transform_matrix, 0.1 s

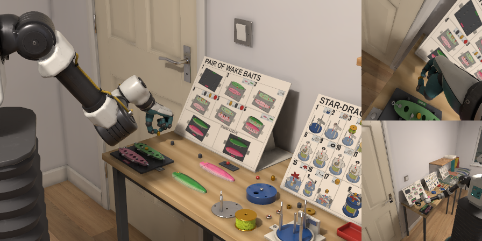R 421 -553 43, 0 -1 -100, 45 -89 1, 1, tips 17 34 107, 19 56 108, 7 44 66, -10 41 59, -21 41 53. Base. Camera -1388 -240 837, 91 -20 -38, -22 -98 -2
matrix: 0.893 0.449 0.003 0.421 0.449 -0.893 -0.007 -0.553 0.000 0.007 -1.000 0.043; gripper: 0.001; thumb: 0.017 0.034 0.107; index: 0.019 0.056 0.108; middle: 0.007 0.044 0.066; ring: -0.010 0.041 0.059; little: -0.021 0.041 0.053
base: 0.000 0.000 0.000

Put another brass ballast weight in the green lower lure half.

matrix: 0.899 0.438 0.005 0.377 0.438 -0.899 -0.001 -0.531 0.004 0.003 -1.000 0.044; gripper: 0.000; thumb: 0.018 0.040 0.104; index: 0.020 0.051 0.105; middle: 0.007 0.045 0.064; ring: -0.011 0.042 0.057; little: -0.021 0.041 0.052
